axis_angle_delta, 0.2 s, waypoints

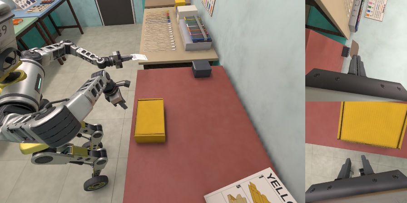R 438 -132 144, 26 0 -96, 0 -100 -1, 32. L 589 260 154, 100 -2 -7, 7 0 100, 0. Base. Camera 444 -647 731, 18 61 -77, 93 -36 -7

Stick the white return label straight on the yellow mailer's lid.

right position: 0.2 0.2 -0.1; rotation: -0.77 0.63 0.03 0.2
left position: 0.1 0.1 -0.1; rotation: -0.42 0.84 -0.34 0.2; gripper: 0.0
base: -2.0 0.0 -2.3
